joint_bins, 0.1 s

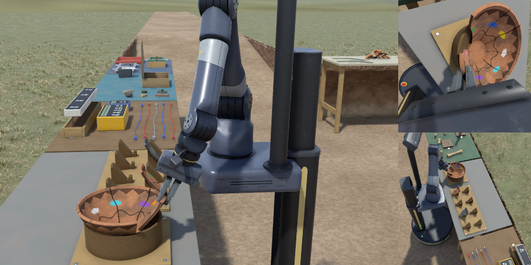R joints -68 36 111 -48 34 23, 286 315 124, 43 -4 -90, 90 -6 43, 9. Torso joints 571. Base. Camera 278 1383 623, -8 -96 -29, -100 8 0

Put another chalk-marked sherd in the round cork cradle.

128 129 128 127 127 130 0 128 128 128 128
